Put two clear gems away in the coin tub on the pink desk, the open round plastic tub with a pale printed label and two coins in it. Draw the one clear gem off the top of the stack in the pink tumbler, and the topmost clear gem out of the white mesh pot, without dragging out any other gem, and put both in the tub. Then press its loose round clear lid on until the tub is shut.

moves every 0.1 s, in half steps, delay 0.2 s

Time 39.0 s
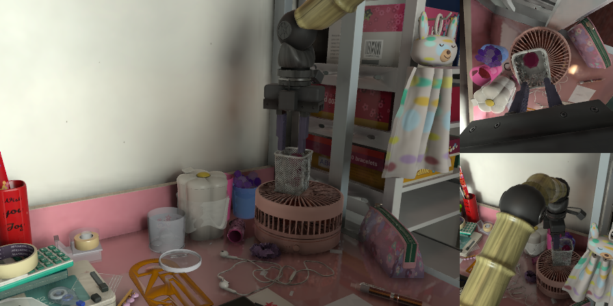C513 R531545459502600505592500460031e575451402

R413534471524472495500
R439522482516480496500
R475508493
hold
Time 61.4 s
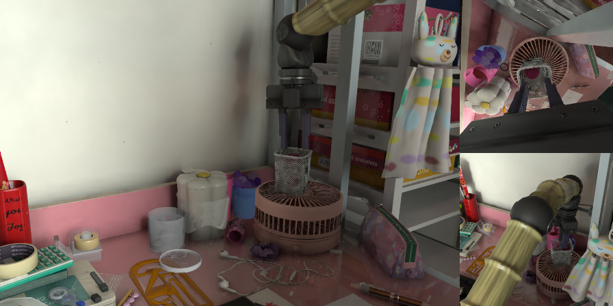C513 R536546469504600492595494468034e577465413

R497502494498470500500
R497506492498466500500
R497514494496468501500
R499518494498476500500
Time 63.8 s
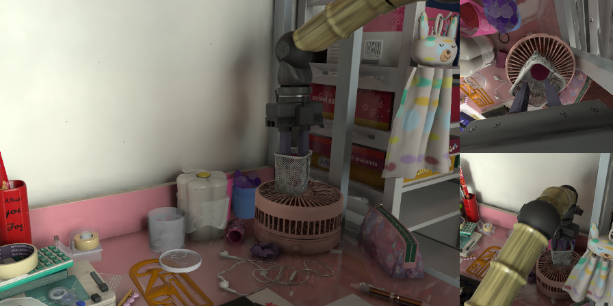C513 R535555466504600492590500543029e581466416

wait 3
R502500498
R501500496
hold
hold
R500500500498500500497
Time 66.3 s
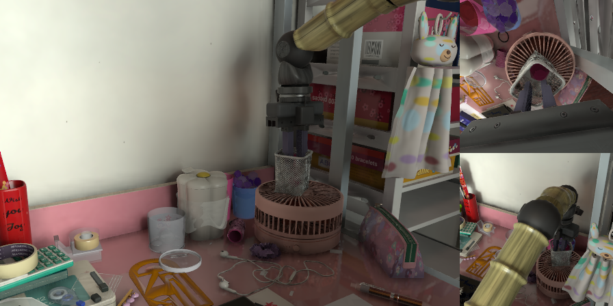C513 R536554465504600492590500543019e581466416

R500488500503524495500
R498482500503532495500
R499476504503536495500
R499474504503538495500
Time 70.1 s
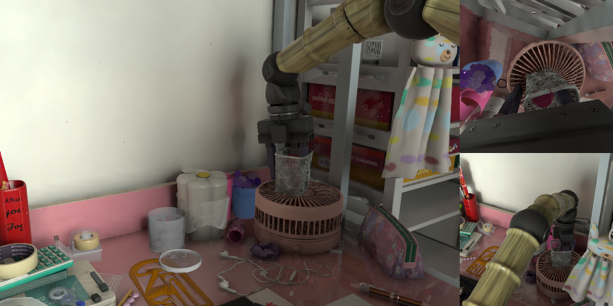C513 R534564472511599495589487456058e570479415

R496498501503500508500
R496498503505500507500
R494498503505500507500
R492496503503500508500
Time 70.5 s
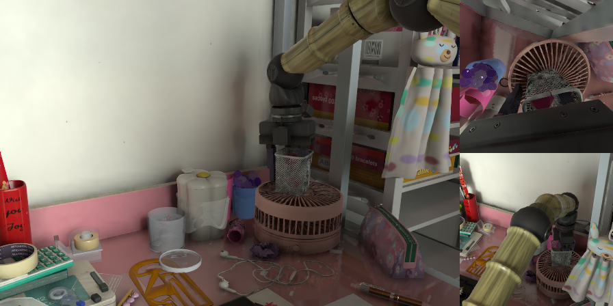C513 R534565473506600497589493456058e572476415

R492496503503500506500
R494498503501500504500
R494500501501500504500
hold
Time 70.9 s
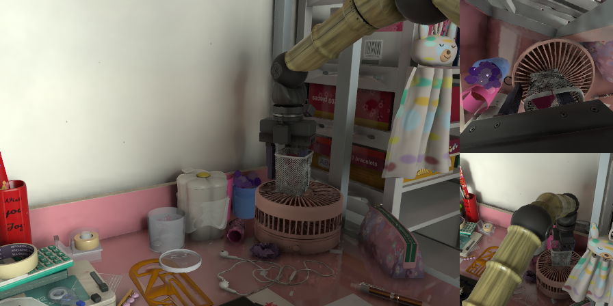C513 R532564473501600500590499456058e573474415

hold
R502500500
R504498497
R506498497
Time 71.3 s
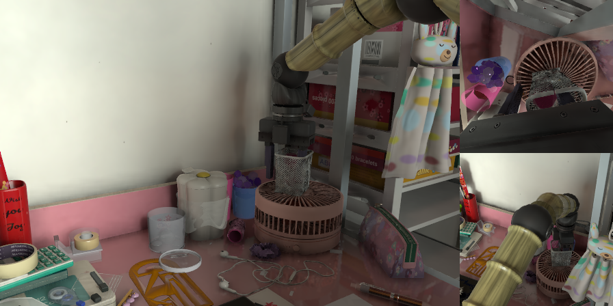C513 R532565474500600500590500456058e573474415

hold
hold
R500498500
hold
hold
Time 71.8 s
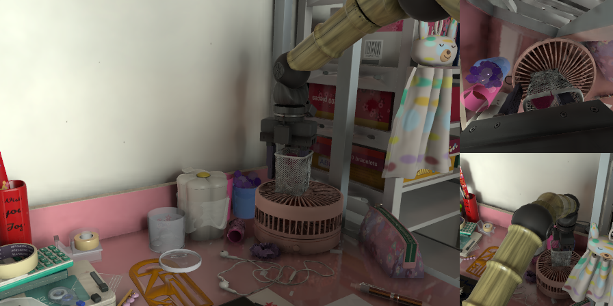C513 R532564473500600500590500456058e574473415

hold
R500492500500500498500
R502482500
R502468498
R502454498
R502444498500500498500
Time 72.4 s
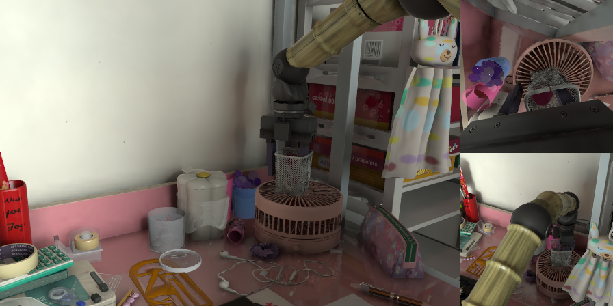C513 R533562473501600500590499456058e573472415

R500442498
R499446496498506498500
R501454496498512498500
R505468495498522498500
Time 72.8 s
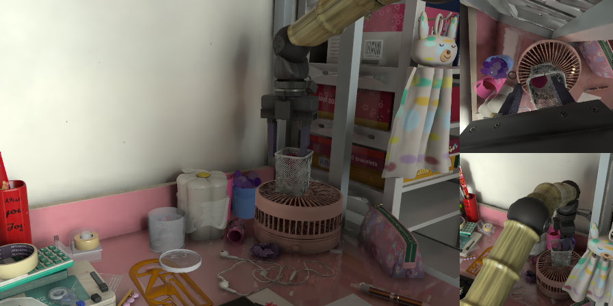C513 R533549472502600499589498454058e574466412

R507480493496532501500
R509488491494536501500
R509492491494538499496
R507496491494538499500
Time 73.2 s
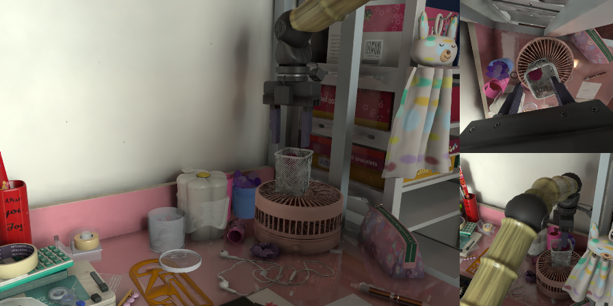C513 R534544471501600496577497437058e575463411

R505498491494538499500
R507498491496538499496
R507498491496538499500
R507500493494538497496
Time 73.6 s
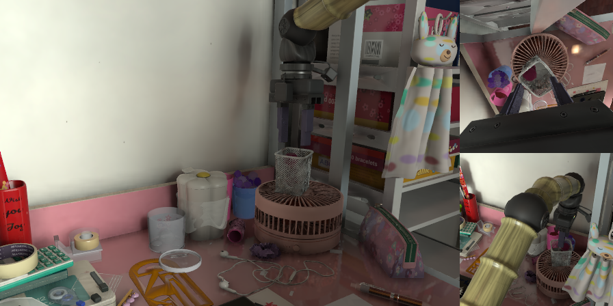C513 R535543469500600492556493418050e575462410

R505502493494536497500
R505502493494538497496
R505502493494538497500
R505502495493538495496
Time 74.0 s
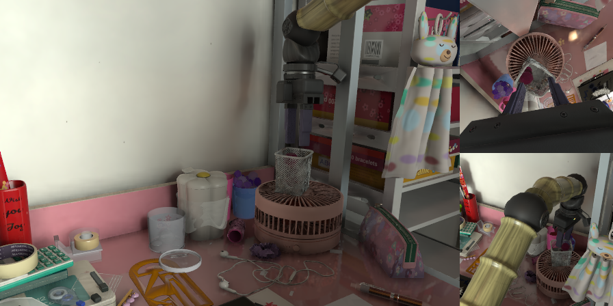C513 R537543468499599487531488406042e575462410

R503504495493536495500
R503504495493536495497
R503504495493538495500
R504504497493538495500
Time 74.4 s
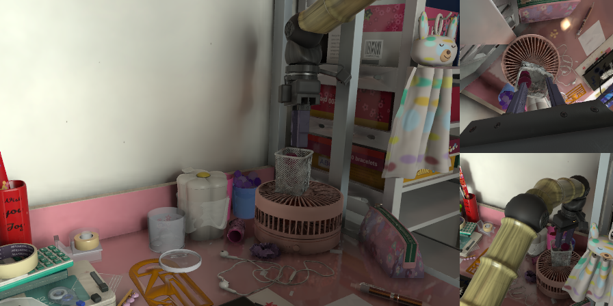C513 R537544467498598482503482402035e574464411

R502504498493536495500
R502504498493536493500
R502506498493536493500
R502506498491534493500
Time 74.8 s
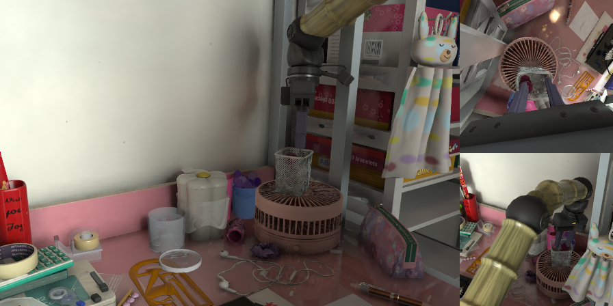C513 R538545466496597478475478406035e574466412

R502504500493534493500
R502504500495528493500
R500502498495518495500
R500500498498508498500
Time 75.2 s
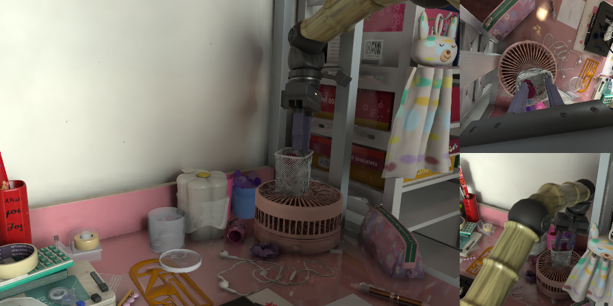C513 R538547466495596474452475416035e573469413

hold
hold
R500500500500500500500
R500500500
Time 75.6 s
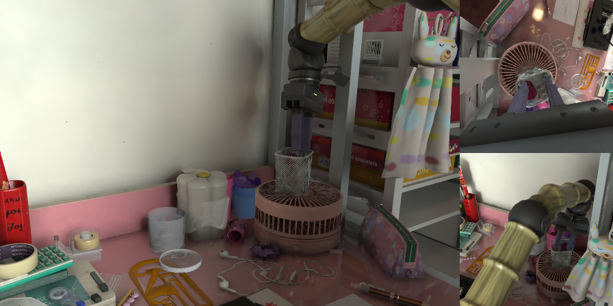C513 R538547466495596473449474418035e573470413

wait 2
R499508496500498500500
R499516494502496500500
R499522494502494500500e502500500
R499522494
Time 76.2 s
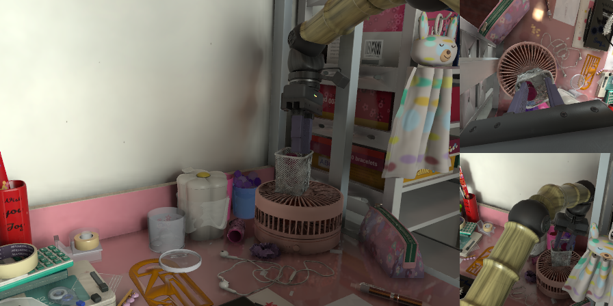C513 R538549465496596473450475417035e573470413

R501522496502498500500
R499520496
R499516496
R502512498
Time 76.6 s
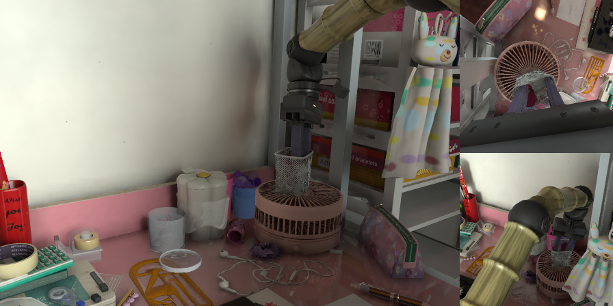C513 R538553464496597475451476416035e573470413

R500508500
R500504500502500500500
R500502502
R502500502504500497500
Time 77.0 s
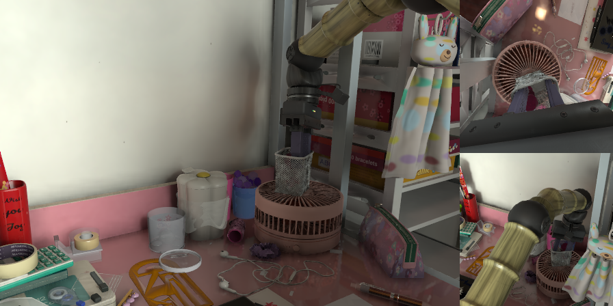C513 R538555464496597475451476416035e572470413

R503500504508500497500
R503498504510500497500
R503498504511500494500
R503498504509500495500
